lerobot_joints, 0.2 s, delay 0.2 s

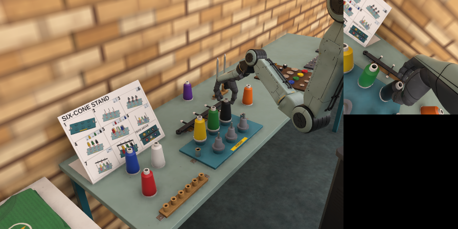R joints -2 4 111 15 -80 -21, 583 83 975, 3 1 -100, 91 42 3, 48, tips 19 19 149, 31 85 150, 8 87 150, -14 52 68. Torso joints 774. Base. Camera -510 750 1667, 81 -29 -52, -37 -93 -7
{"j1.pos": -1.5, "j2.pos": 4.5, "j3.pos": 111.5, "j4.pos": 14.6, "j5.pos": -79.9, "j6.pos": -21.2, "grip.pos": 41, "thumb_x.pos": 19.0, "thumb_y.pos": 19.4, "thumb_z.pos": 148.6, "index_x.pos": 30.9, "index_y.pos": 85.4, "index_z.pos": 150.4, "middle_x.pos": 8.3, "middle_y.pos": 86.6, "middle_z.pos": 149.9, "ring_x.pos": -13.8, "ring_y.pos": 51.6, "ring_z.pos": 68.3, "t1.pos": 773.6, "forward.pos": 0.0, "left.pos": 0.0, "turn_left.pos": 0.0}

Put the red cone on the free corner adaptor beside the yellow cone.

{"j1.pos": -11.3, "j2.pos": 3.3, "j3.pos": 119.8, "j4.pos": 5.7, "j5.pos": -85.0, "j6.pos": -7.9, "grip.pos": 55, "thumb_x.pos": 19.9, "thumb_y.pos": 14.6, "thumb_z.pos": 148.6, "index_x.pos": 30.9, "index_y.pos": 96.1, "index_z.pos": 150.4, "middle_x.pos": 8.3, "middle_y.pos": 96.6, "middle_z.pos": 149.9, "ring_x.pos": -13.7, "ring_y.pos": 48.0, "ring_z.pos": 78.9, "t1.pos": 773.5, "forward.pos": -0.1, "left.pos": 0.0, "turn_left.pos": 0.0}
